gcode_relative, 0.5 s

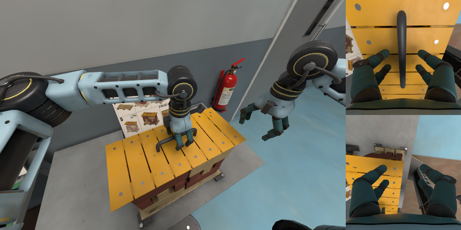R 370 -314 467, 0 0 -100, -87 -49 0, 66, tips 18 -41 131, 19 41 131, -19 42 131, -19 -41 131. L 374 -42 419, 0 0 -100, -93 -36 0, 56, tips 19 37 131, 19 -36 131, -19 -36 131, -19 36 131. Base. Camera 135 -8 779, 70 -5 -71, -7 -100 0

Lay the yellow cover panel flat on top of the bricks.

T1 G91 G1 X0.0 Y0.0 Z0.0 A0.0 B0.0 C0.0 S65.7
T2 G91 G1 X14.1 Y35.4 Z49.6 A0.0 B0.0 C0.0 S59.9
